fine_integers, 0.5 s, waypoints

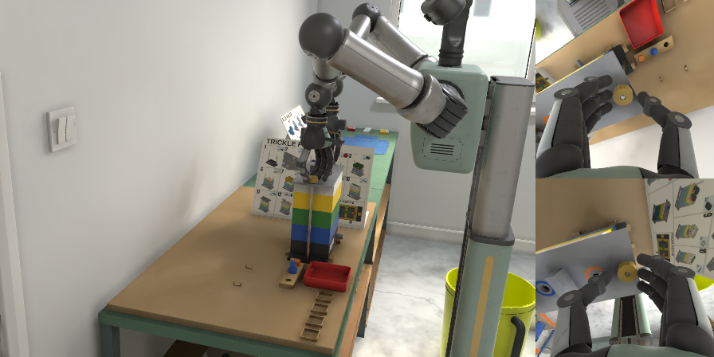R 394 -96 295, 0 0 -100, -18 -98 0, 36, tips 0 -28 145, 23 26 147, 0 26 147, -23 25 146. L 393 115 293, 0 0 -100, 52 86 0, 36, tips 0 28 145, 23 -26 147, 0 -26 146, -23 -26 147. Base. Camera 105 1603 739, 26 -92 -29, -96 -29 4
39437,-9580,29489,31248,-2818,-18,3630,0,-2763,14450,2303,2571,14658,0,2636,14670,-2303,2537,14624,39335,11452,29326,8408,30222,31,3600,0,2760,14522,2303,-2606,14657,0,-2610,14641,-2303,-2564,14658,0,0,0

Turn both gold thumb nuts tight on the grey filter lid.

39121,-9802,29409,28255,13738,-46,3724,0,-2778,14445,2303,2436,14566,0,2694,14615,-2303,2490,14647,39097,11516,29372,-8394,30268,54,3593,0,2774,14516,2303,-2616,14651,0,-2576,14654,-2303,-2544,14650,-1,1,-1
